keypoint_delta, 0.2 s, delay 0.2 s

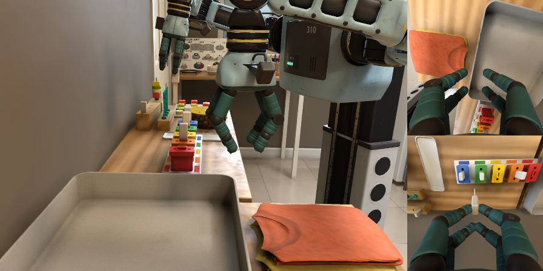R -92 108 984, -18 98 -1, -2 -1 -100, 6, tips 18 -11 130, 19 12 131, -19 6 128, -19 -5 128. L 62 167 525, 0 100 0, -98 0 -18, 25, tips 19 21 131, 19 -21 131, -19 -20 131, -19 21 131. Base. Camera 367, 0 29 96, 100 -1 0

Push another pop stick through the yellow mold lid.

R529542422500501489501500501t500515493i499476487m500485492r500516491 L500500499496501500505501502t500499500i500500500m500500500r500499499 B500500500
